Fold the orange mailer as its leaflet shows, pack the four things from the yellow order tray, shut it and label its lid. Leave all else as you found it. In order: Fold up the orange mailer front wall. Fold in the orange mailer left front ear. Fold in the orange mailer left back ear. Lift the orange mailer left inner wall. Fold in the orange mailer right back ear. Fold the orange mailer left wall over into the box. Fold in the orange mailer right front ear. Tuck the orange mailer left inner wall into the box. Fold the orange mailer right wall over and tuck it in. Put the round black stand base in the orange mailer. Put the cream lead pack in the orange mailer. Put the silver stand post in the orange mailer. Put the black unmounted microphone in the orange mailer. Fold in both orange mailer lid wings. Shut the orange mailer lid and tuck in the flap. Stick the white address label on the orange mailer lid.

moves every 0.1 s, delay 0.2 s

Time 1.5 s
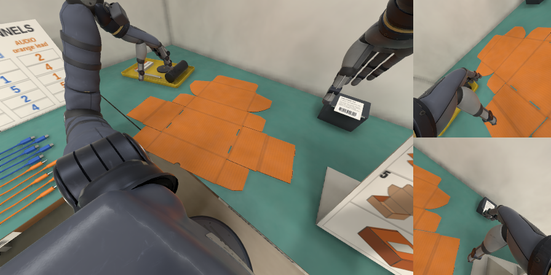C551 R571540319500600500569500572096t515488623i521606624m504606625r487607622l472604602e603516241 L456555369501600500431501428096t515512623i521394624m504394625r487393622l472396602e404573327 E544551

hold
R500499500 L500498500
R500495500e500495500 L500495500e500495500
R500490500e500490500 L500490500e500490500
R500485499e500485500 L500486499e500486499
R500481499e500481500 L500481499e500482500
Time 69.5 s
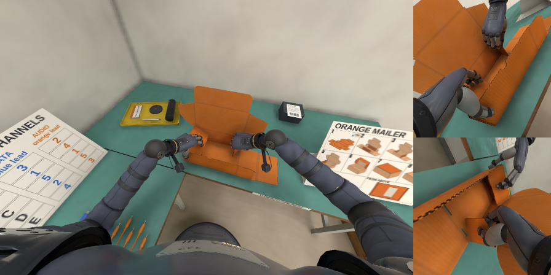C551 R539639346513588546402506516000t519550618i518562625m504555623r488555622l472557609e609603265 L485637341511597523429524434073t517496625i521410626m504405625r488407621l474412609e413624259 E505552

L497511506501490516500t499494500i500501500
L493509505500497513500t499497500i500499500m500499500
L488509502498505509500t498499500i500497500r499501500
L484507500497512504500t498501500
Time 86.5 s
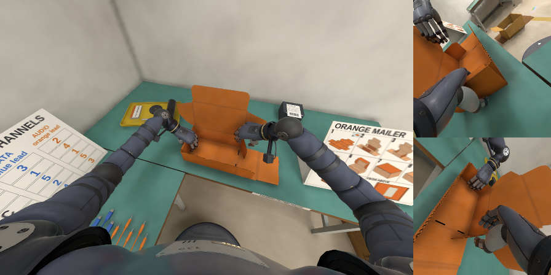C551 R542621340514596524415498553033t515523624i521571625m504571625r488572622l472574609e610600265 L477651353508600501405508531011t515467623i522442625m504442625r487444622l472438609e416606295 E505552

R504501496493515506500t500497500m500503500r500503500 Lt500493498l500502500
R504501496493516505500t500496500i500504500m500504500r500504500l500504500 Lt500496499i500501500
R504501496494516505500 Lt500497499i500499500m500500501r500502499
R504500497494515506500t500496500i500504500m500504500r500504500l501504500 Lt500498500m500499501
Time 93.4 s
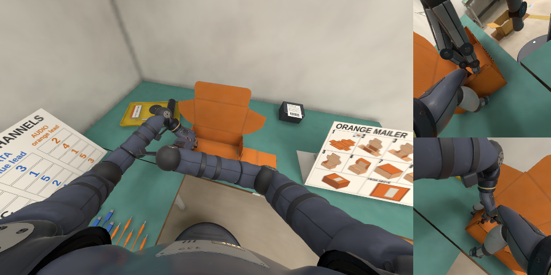C551 R472629328501600509510491599085t515497625i521597627m504597625r487597622l472597606e547605292 L476650352500600501405500531010t516467624i523443625m504443624r487443622l472444609e416605295 E505552

R502521502t500502500i501503499m500499500e505500501
R504523502t500511501i501498501m500497500e505501500
R504523502t500521501i501492502m500494500e504503499
Rt500523500i501487503m500493500
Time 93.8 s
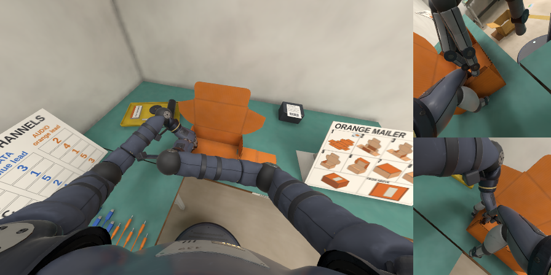C551 R471630329500599513510487599086t515498625i519602625m504596625r487597622l472597606e548603294 L476650352500600501405500531010t516468624i524443625m504443624r487443622l472443609e416605296 E505552

Rt500513500m500496500
R505520505t500482499i502494501m500505500 Lt500499499
Ri503493501
Ri503491501
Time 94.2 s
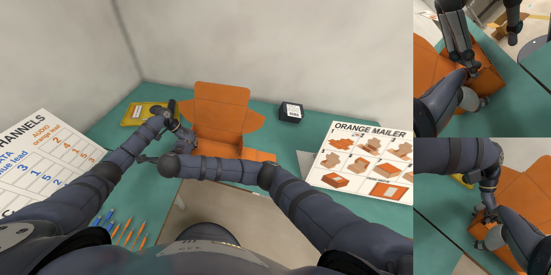C551 R471631329500599515510485598062t515520626i519604625m504590625r487597622l472597606e549603295 L476650352500600501405500531011t516468624i524443625m504443624r487443622l472443609e416605296 E505552

Ri503486501
Rt500498499i503483502 Lt501499500
Ri502482502
Ri502481503
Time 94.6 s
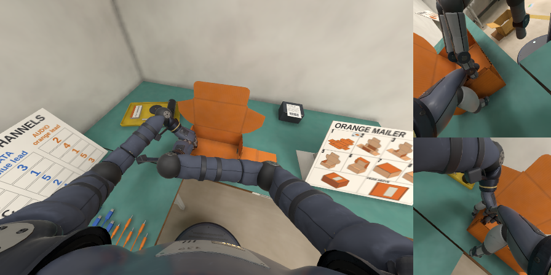C551 R471631329500599515510485598088t515498625i520605622m504596625r487597622l472597606e549603295 L476650352500600501405500531010t516468623i524443625m504443624r487443622l472443609e416605296 E505552

Ri502480504 L499503503t500498499
Ri502479504
Ri502478505 Lt500497499
Ri502477504
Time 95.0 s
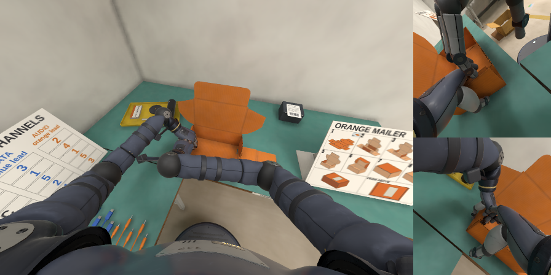C551 R471631329500599515510485598087t515497624i521603622m504596625r487597622l472597606e549602295 L475650352500600501405500531010t517467623i524443625m504443624r487443622l472443609e416605296 E505552

Ri502476504 Lt500497499
Ri501475504
R503508501i501474504e502495504 Lt498503502i497502501m500503501r500505500l501504500
R502488501i501473503e501477518 Lt498504502
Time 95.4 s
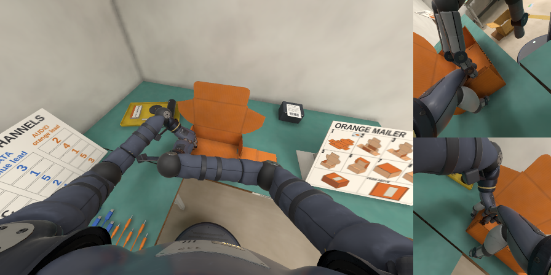C551 R471631330500599516510484598086t515497624i522601624m504596625r487597622l472597606e549602295 L475650352500600501405500531009t517466622i524443625m504443624r487443622l472443609e416605296 E505552

R510476501490497499500e513465526 Li498504501m500504501r500505500
R528476498490493500500i499490500e534469521 Li500505500m500505500r500500499
R544482496490490500500t500499500i499515499m500501500e551482509 Lt500492498i500504498m500502499r500503499l500502500
R550487497490489500500i499520499e556490499 Lt502478493i499509495m501504497r501504498
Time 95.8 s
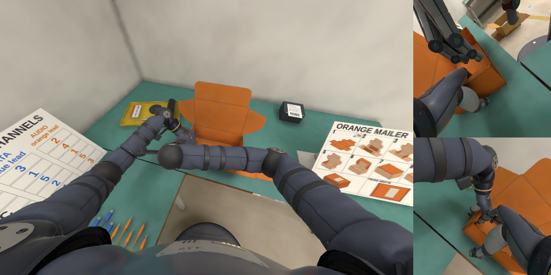C552 R478623328501600506505494600074t515497624i522575627m504596625r487597622l472597606e556591302 L476650352501600500405501531009t515470624i521446626m504446626r487447622l473447609e416605294 E505552

R550489498491488500500i499517498e557491493 L492501501500498499500t504467486i498515492m501507495
R549489498492488499500i499508499r500501500e556491489 L479500501499495496500t504466484i499517492m501509495r501504498
R549492502494492501500i500504499m500501500l500501499e555492484 L469500501499492494500i500518492m500510495r501505498l501501500
R548497511499500505500i500502500e554495477 L467500502499491494500i503519491
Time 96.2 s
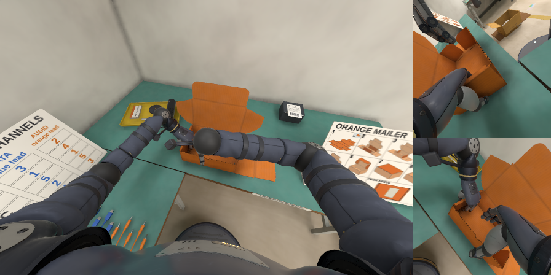C552 R499618326501600493488507599085t515496624i521596626m504597625r487597622l472597606e580587299 L471651352502600500404502528004t515465623i516447624m505447625r488448621l472448609e413605292 E505552

R548501518503505508500e551497471 L467499502499492494500l500501500
R549502521504507508500 L468500501499492494500
R549503521504507508500t500499500r500501500l499504498 L475500501499493495500
R548502521504506508500 L487500501
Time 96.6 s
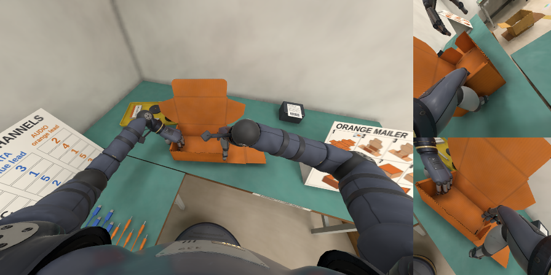C552 R520617333491599495491504600087t515496624i521598626m504598625r487598622l473595607e603584288 L457650353512599499402511515003t516465623i521447625m503448625r488449621l473449609e404605286 E505552

R547504517504505509500t500501500i500499500m500499500r500499500l499503499 L497501500
R546507511503503510500
R545510505502501510500t500502501i500501500r500496500l499500500e533485458
R544511501502499510500t500509501i500497500m500498500
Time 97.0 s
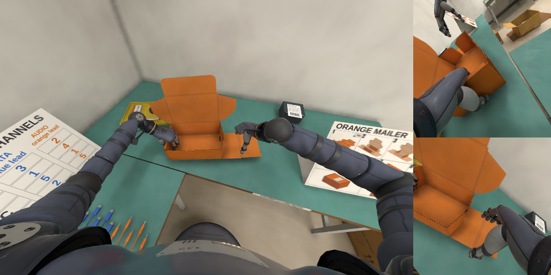C552 R541619341478597501498498600085t515497624i521597626m504597625r487598622l472597606e620582270 L454650353513599499402513512003t516465623i521447625m503448625r488449621l473449609e403605285 E505552

R543513498502497510500t500504500i500497500m500497500l500498501 Lt502468485r500504498l500501500
R542513497502497510500i500496500m500495500r500497500
R542513498502497510500t500501499i500497500m500495500r500496500l501498501
R542514498502497510500t500503500i500496500m500495500r500496500l501496501
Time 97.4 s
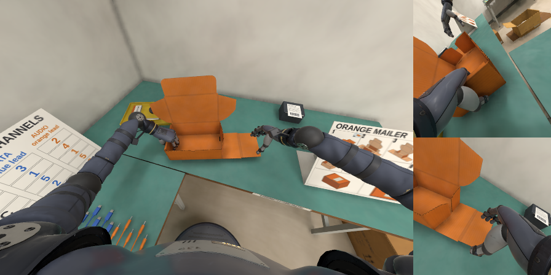C552 R559624340463593503495495600077t515502625i521594626m504594625r487594622l472595607e631574253 L454650353513599499402513512003t516465623i521447625m503448625r488449621l473450609e403605285 E505552

R539521499502498507500r500497500l500497501
R534532499501500503500t500507500
R522536499t500511500i500496500m500497500
R507532499500500500500t500499500i500499500m500500499l500499501
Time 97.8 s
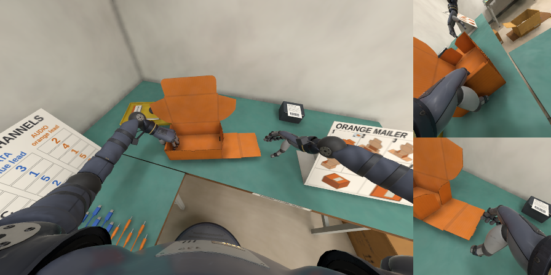C551 R576634340454588504493492599069t515505625i521590626m504589625r487590622l472592608e634569245 L454650353513599499402513512003t516465623i521447625m503448625r488449621l473450609e403605285 E505552

R498526500m500501500
R496523500l501500500 Lt501468485i498519491r501504498l501501500
R487518501l500501500
R471510502
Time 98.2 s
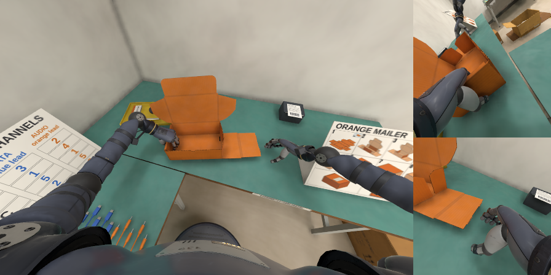C552 R577646339453588504493492599069t515505625i521589626m504590625r487590622l473590609e632575246 L454650353513599499402513512003t516465623i522447625m503448625r488449621l473450609e403605285 E505552

R465495500501498499500 Li497517492m501508496
R471476496503494497500
R476464495505490496500 L502500499500500500500
R478461498507486494500i502500500e503486507 L504501500500500503500
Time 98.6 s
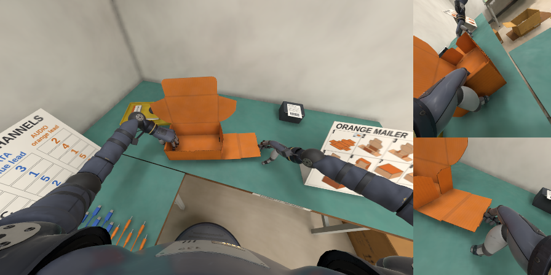C552 R566644339455589504490490599070t515505625i519589625m504590625r487590622l472592608e630578249 L454650353513599499402513512003t516466624i520448625m503448624r488449621l473450609e402605285 E505552

R478461503508484493500i503499500 L505502500500500505500
R476464505507483492500 L505503500501500506500t501467484i501517491
R472467505507483492500 L505503500501500507500
R468471506507483493500 L505504500501499507500
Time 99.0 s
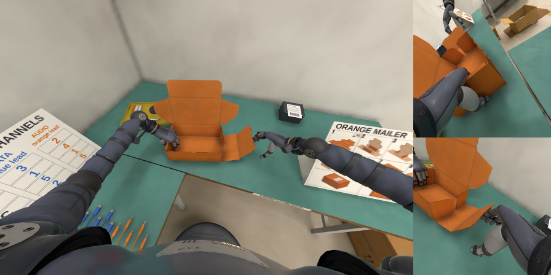C551 R557628340464593506467482593070t515505625i521589625m504590625r487590622l472592608e631573253 L454651353504600500401504512003t515466624i519448625m503448625r488449621l473450609e403605286 E505552

R466476507507484492500 L505504500501500505500
R465480508507485491500 L504504500500500502500
R463485508506485491500
R462489509505485491500i501501500 Lt501466484i501516493m501506497r500502499
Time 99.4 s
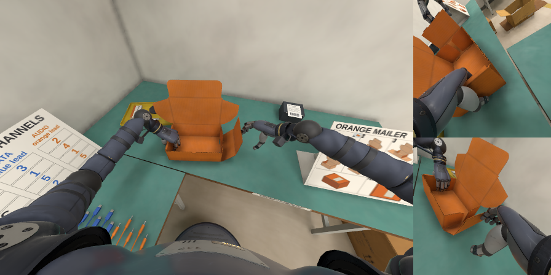C551 R542616343474596508444478579070t515505625i522589625m504590625r487590622l472592608e626575264 L454651353497600501401496512003t515467624i519448624m503449624r488450621l473451609e403604287 E505552

R467494508505486492500t500502500i500499500m500499500r500497500l500497501e481500531
R478499506504488494500t500509500i499495500m500497500
R485502505502491494500t501519499i499490500m500495500r500495500l500495501
R487503505502492494500t502531496i499484499m500490499
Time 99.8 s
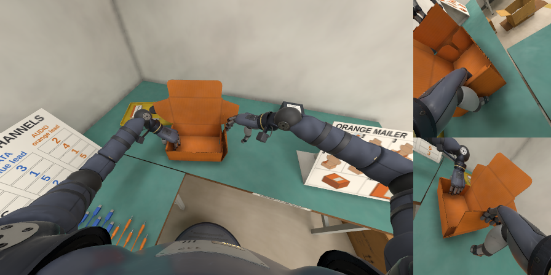C551 R529613346484598511426481564065t515507625i521586625m504589625r487588622l472590609e619575277 L455651353497600501401497511003t515467624i519448624m503449624r488450621l473451609e403604287 E505552

R490502504502493496500t502528494i500485498m500488498
R495501502t499487501i500507500m500500501 L503504500
Rt498476503m500505501
R501501501500500500500i500514501
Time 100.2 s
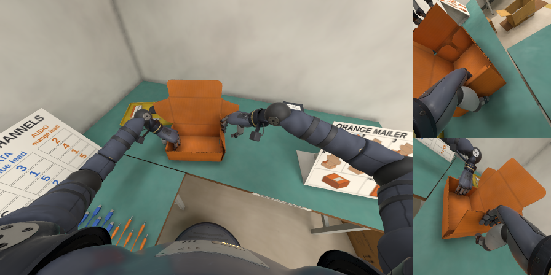C551 R525614347489599512419484556027t517533622i521572624m504578624r487585622l472586609e615575282 L455651353497600501401497511003t515467624i519448624m503449624r488450621l473451609e403604287 E505552

R501500501i500507500
Ri501505500
L502504499500499500500
L500503497500497500500
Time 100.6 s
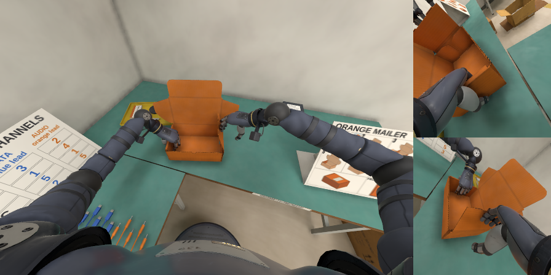C551 R525614347489599512419484556060t515510625i521585625m504584625r487584622l472586609e615575282 L455651353497600501401497511003t515467624i519448624m503449624r488450621l473451609e403604287 E505552

R496502505501496499500t500503500i500499500m500499500r500499500 L497502495499496500500
R489504511502490496500t500508500i499496500m500498500 L495502494499496500500
R484508512502485493500t501513499i499493500m500497500r500498500l500498500 L495502495499496500500
R483511508503484493500t501516498i500491500m500495500
